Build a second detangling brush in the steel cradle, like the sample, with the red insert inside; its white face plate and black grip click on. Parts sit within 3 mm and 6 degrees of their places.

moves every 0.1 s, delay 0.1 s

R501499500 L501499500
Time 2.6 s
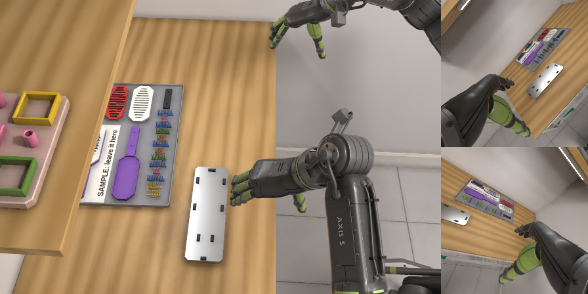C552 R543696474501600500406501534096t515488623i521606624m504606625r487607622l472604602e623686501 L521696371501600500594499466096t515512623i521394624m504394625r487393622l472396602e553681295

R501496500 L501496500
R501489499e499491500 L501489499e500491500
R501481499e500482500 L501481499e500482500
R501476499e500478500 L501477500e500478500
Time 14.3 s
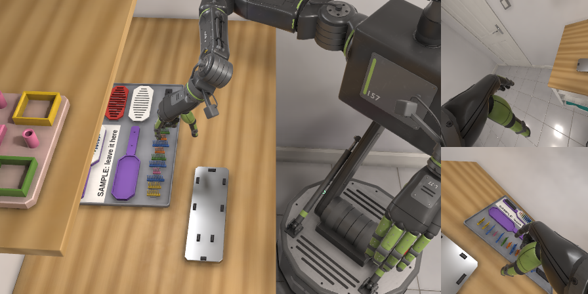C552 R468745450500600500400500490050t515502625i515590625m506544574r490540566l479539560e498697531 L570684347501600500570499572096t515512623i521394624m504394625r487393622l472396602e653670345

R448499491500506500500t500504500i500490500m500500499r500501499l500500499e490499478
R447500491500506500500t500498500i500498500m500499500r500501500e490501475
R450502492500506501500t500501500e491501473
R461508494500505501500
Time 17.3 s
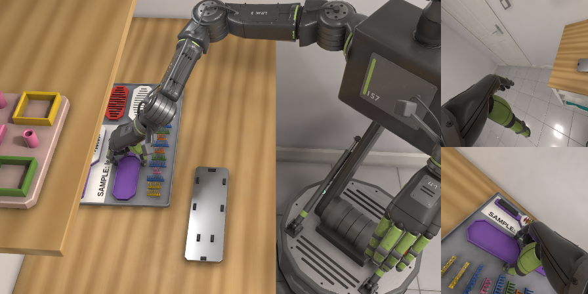C552 R437768444501600500400500504039t515509625i515582625m506544574r490541566l479539559e492704514 L570684347501600500570499572096t515512623i521394624m504394625r487393622l472396602e653670345

Rt500499500i500499500
Rt500506500i500493500m500500499r500500499l500500499
Rt501513499i501487499m500500497r500500497l500500497
Rt501517498i501483498
Rm500500497r500500497l501500497
Rt501518498i502481497m500500497r500500497
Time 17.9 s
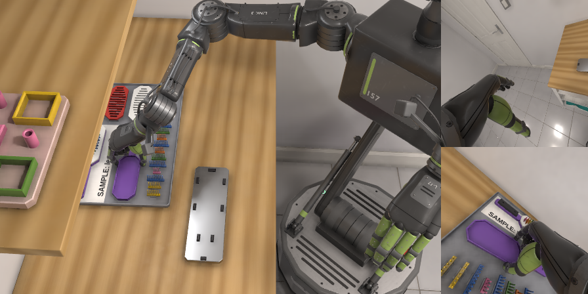C552 R437768444500600500400500504037t515510625i515580625m506544572r490541563l479539557e492704514 L570684347501600500570499572096t515512623i521394624m504394625r487393622l472396602e653670345

Rm500500497l501501498
Rm500500497r500500497l500500498
R501497500m500500497l500500498
R501488500m500500497r499500497l500500498
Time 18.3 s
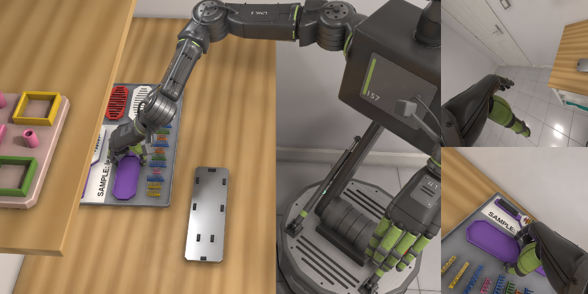C552 R437768444500600500400500504037t515511624i515580625m506544568r491540560l479540554e492704514 L570684347501600500570499572096t515512623i521394624m504394625r487393622l472396602e653670345

R502477500e500491503
R507467497500497501500m500500497r500501498l500501499e500485505
R511462494500492501500e501486507
R516471492500481500500
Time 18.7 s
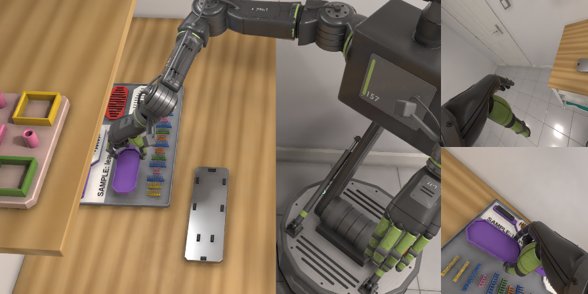C552 R438757443500600500400500500037t515510625i516580625m506544564r490541557l479540552e492700515 L570684347501600500570499572096t515512623i521394624m504394625r487393622l472396602e653670345

R519485490500471500500m500501499r500501499l500501499
R521495489500467500500
R523498487500466500500
R525498486500466500500r499501499
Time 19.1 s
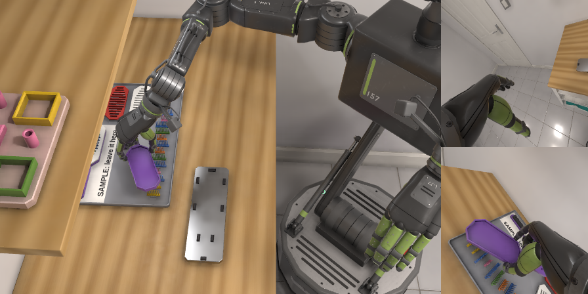C552 R447752439500600500409500458037t515510625i516580625m506545563r490542557l478541551e494698522 L570684348501600500570499572096t515512623i521394624m504394625r487393622l472396602e653670345

R525498485500466500500
R525498485499466500500
R525499486499467500500
R525499486500466500500e498498496
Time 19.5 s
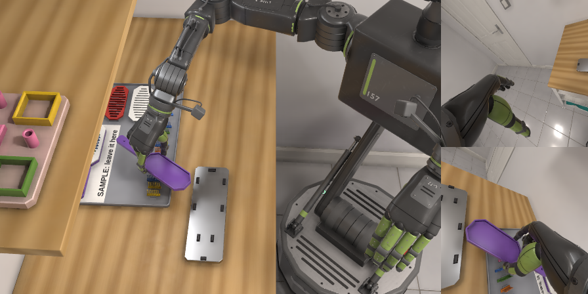C552 R457751433500600500442500418037t515510625i516580625m506545563r490543556l478542551e496699525 L570684347501600500570499572096t515512623i521394624m504394625r487393622l472396602e653670345

R525499486500466500500
R525498486500466500500
R525499486500466500500
R525498485500466500500
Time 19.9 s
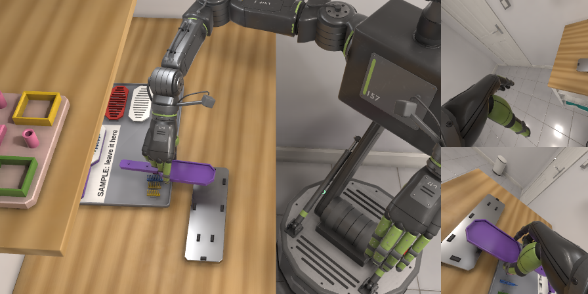C552 R468751427500600500490500401037t515510625i516580625m506545563r490543556l478542551e495699523 L570684347501600500570499572096t515512623i521394624m504394625r487393622l472396602e653670345

R526499486500466500500
R526499486500466500500
R525499486500466501500
R525498486500466501500e494501468
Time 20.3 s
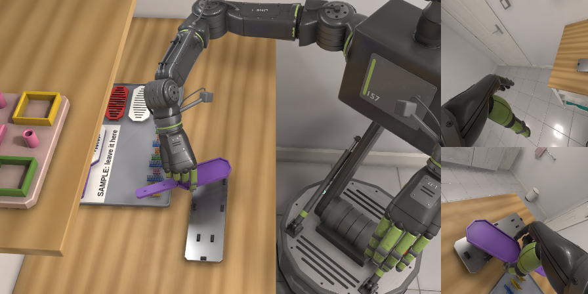C552 R479751420500600500541500409037t515510625i516580625m506545563r490543556l478542551e492702514 L570684347501600500570499572096t515512623i521394624m504394625r487393622l472396602e653670345

R525499486500466500500
R525499486500467500500
R525499486501467500500
R525498486501466500500
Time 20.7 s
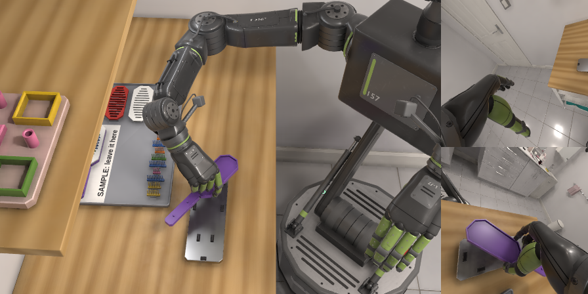C552 R490752414500600499581500441037t515510625i516580625m506545563r490543556l478542551e491703499 L570684347501600500570499572096t515512623i521394624m504394625r487393622l472396602e653670345

R525499487500466501500e502498459
R521501489500470501500
R516503492500476500500
R510508495500486500500
